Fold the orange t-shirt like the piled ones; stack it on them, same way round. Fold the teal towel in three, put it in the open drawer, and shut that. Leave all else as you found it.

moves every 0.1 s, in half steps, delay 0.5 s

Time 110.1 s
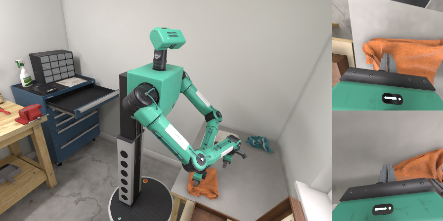C528 R624720467500600500459500409003e551656410 L573734439500600500541500591004e602654523

R479442441
R477448439
R477456441
R479466445
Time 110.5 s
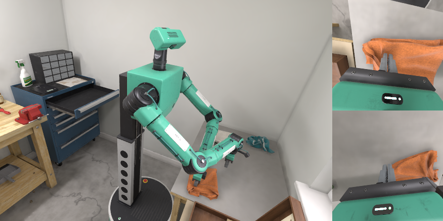C528 R624712461500600500459500409003e551654405 L573734439500600500541500591004e602654523

R481476455
R487486475
hold
R500498502
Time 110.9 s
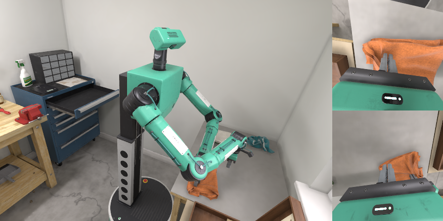C528 R620700448500600500459500409003e547652393 L573734439500600500541500591004e602654523

hold
hold
hold
hold
